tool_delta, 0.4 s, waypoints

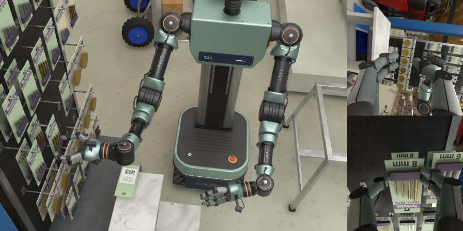R -389 1176 857, -99 0 11, -11 1 -99, 62, tips 0 -40 145, 12 39 147, -12 39 146. L 143 1372 761, -98 14 -15, -13 -99 -8, 28, tips 0 23 145, 12 -21 147, -12 -22 146. Camera 1741, 1 76 65, 100 -2 0

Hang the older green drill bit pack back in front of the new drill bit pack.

R499499518500500500485t500512498i500490499m500490499 L500500500t500500500i500499500m500500500
